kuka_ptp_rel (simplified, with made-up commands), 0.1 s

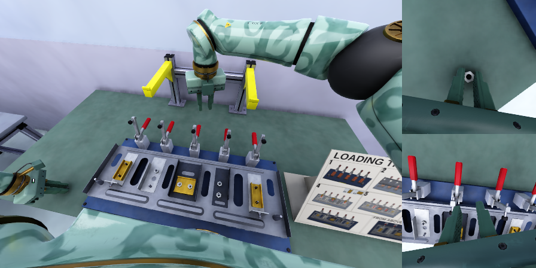R joints 109 -4 -101 65 -107 103 16, 499 64 276, 1 -1 -100, 34 -94 2, 24. L joints 102 111 -138 86 -76 52 -105, 195 600 16, 22 -26 -94, -75 -67 1, 15. Torso joints 359. Base. Head 10 52. Camera 133 14 588, 61 11 -79, 17 -98 0

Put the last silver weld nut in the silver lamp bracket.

R: PTP_REL {A1 0.01, A2 0.03, A3 0.01, A4 0.06, A5 0.00, A6 -0.01, A7 0.03}
L: PTP_REL {A1 -0.75, A2 0.42, A3 1.20, A4 0.31, A5 -0.41, A6 0.61, A7 -0.07}
L: GRIP(0.0)
